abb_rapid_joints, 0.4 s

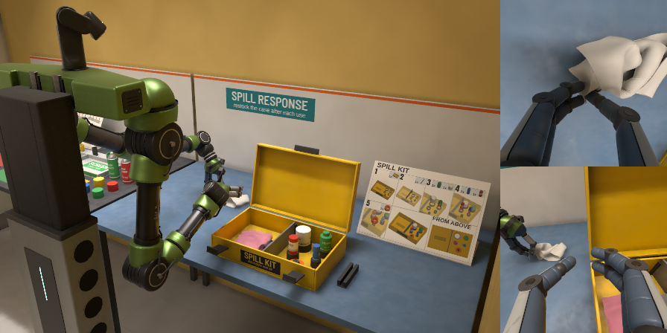R joints 1 -18 132 51 -57 55, 543 -156 1015, 94 0 -34, 0 -100 0, 22, tips 0 -20 145, 12 19 146, -12 19 146. L joints -5 52 36 40 -85 90, 738 89 876, 2 0 -100, -4 -100 0, 0, tips 0 10 145, 12 -7 147, -12 -5 146. Torso joints 617. Base. Camera -726 -1048 1736, 78 50 -38, 54 -84 -1
T_ROB_R: MoveAbsJ [1.1,-17.8,131.5,51.1,-57.1,55.4], vmax, fine, tool0;
T_ROB_R: g_MoveTo 21.7;
T_ROB_R: Set_thumb [0.0,-19.8,145.2];
T_ROB_R: Set_index [11.5,19.1,146.1];
T_ROB_R: Set_middle [-11.5,18.9,146.5];
T_ROB_L: MoveAbsJ [-5.4,51.6,35.6,39.8,-85.1,89.8], vmax, fine, tool0;
T_ROB_L: g_MoveTo 0.0;
T_ROB_L: Set_thumb [0.0,10.0,145.2];
T_ROB_L: Set_index [11.5,-6.7,147.0];
T_ROB_L: Set_middle [-11.5,-4.7,145.9];
Set_torso [617.0];
Set_base [0.0,0.0,0.0];

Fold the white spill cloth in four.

T_ROB_R: MoveAbsJ [1.1,-19.6,125.4,55.5,-52.4,47.8], vmax, fine, tool0;
T_ROB_R: g_MoveTo 21.4;
T_ROB_R: Set_thumb [0.0,-19.6,145.2];
T_ROB_R: Set_index [11.5,19.6,146.1];
T_ROB_R: Set_middle [-11.5,19.4,146.6];
T_ROB_L: MoveAbsJ [-5.4,51.2,36.8,39.8,-85.8,90.4], vmax, fine, tool0;
T_ROB_L: Set_thumb [0.0,-11.6,133.4];
T_ROB_L: Set_index [11.5,11.1,138.8];
T_ROB_L: Set_middle [-11.5,10.5,138.4];
Set_torso [659.8];
